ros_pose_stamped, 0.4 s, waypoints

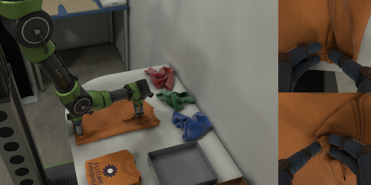R 488 1 30, 1 0 -100, 0 -100 0, 12, tips 0 -15 145, 12 14 146, -12 14 146. L 175 -40 27, 1 -1 -100, 0 -100 1, 11, tips 0 15 145, 12 -13 146, -12 -13 146. Base. Camera 147 -1087 1152, 23 72 -65, 95 -30 0
right_pose: {position: {x: 0.4878, y: 0.0009, z: 0.0299}, orientation: {x: 1.000, y: -0.001, z: 0.003, w: 0.001}}
right_gripper: {position: 0.0124}
right_thumb: {thumb_x: 0.0000, thumb_y: -0.0152, thumb_z: 0.1451}
right_index: {index_x: 0.0115, index_y: 0.0143, index_z: 0.1463}
right_middle: {middle_x: -0.0115, middle_y: 0.0143, middle_z: 0.1463}
left_pose: {position: {x: 0.1750, y: -0.0400, z: 0.0268}, orientation: {x: 1.000, y: 0.001, z: 0.003, w: 0.003}}
left_gripper: {position: 0.0111}
left_thumb: {thumb_x: 0.0000, thumb_y: 0.0147, thumb_z: 0.1450}
left_index: {index_x: 0.0115, index_y: -0.0134, index_z: 0.1463}
left_middle: {middle_x: -0.0115, middle_y: -0.0134, middle_z: 0.1462}
base: {forward: 0.0000, left: 0.0000, turn_left: 0.000}

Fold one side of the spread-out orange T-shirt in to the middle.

right_pose: {position: {x: 0.4875, y: 0.0065, z: 0.0293}, orientation: {x: 1.000, y: -0.001, z: 0.003, w: 0.001}}
right_gripper: {position: 0.0268}
right_thumb: {thumb_x: 0.0000, thumb_y: -0.0232, thumb_z: 0.1456}
right_index: {index_x: 0.0115, index_y: 0.0208, index_z: 0.1466}
right_middle: {middle_x: -0.0115, middle_y: 0.0217, middle_z: 0.1467}
left_pose: {position: {x: 0.1746, y: -0.0342, z: 0.0265}, orientation: {x: 1.000, y: 0.001, z: 0.003, w: 0.003}}
left_gripper: {position: 0.0259}
left_thumb: {thumb_x: 0.0000, thumb_y: 0.0228, thumb_z: 0.1455}
left_index: {index_x: 0.0115, index_y: -0.0218, index_z: 0.1464}
left_middle: {middle_x: -0.0115, middle_y: -0.0214, middle_z: 0.1463}
base: {forward: 0.0000, left: -0.0001, turn_left: 0.000}
